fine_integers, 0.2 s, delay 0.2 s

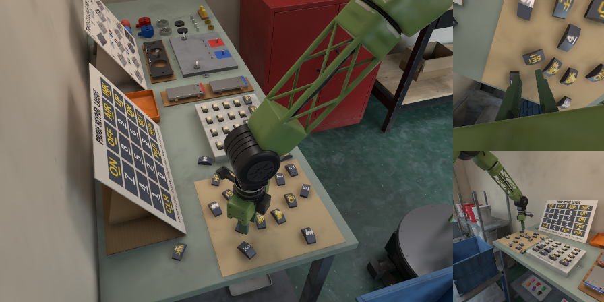R 950 207 893, -1 0 -100, -58 -81 1, 26. Base. Camera 1039 675 1613, -6 -71 -70, -100 9 0
94985,20674,89279,29878,-9539,-66,2647,0,0,0

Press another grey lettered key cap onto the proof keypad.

95651,24911,87526,28371,-13498,-63,2647,1,-3,0
